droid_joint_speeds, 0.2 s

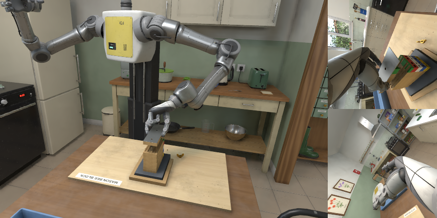R joints 43 44 -1 119 -106 61 -80, 556 -80 1474, 5 100 -3, 98 -6 -18, 104, tips 9 -10 133, 25 112 135, 7 113 135, -11 113 131. L joints -39 71 -9 112 -53 12 47, 364 454 965, 57 22 -79, -36 93 0, 34, tips 13 -15 134, 16 -83 135, 7 -48 68, -11 -46 60. Torso joints 903. Camera 1005 912 1370, -78 -51 -35, -56 83 4

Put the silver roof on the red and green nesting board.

[0.00, 0.00, 0.00, 0.00, 0.00, 0.00, 0.00, 0.00, 0.000, 0.000, 0.000, 0.000, 0.000, 0.000, 0.000, 0.000, 0.000, 0.000, 0.000, 0.000, 0.00, -0.20, 0.04, -0.06, -0.04, 0.06, -0.16, 0.81, 0.000, 0.000, 0.000, 0.000, 0.000, 0.000, 0.000, 0.000, 0.000, 0.000, 0.000, 0.000, 0.000]
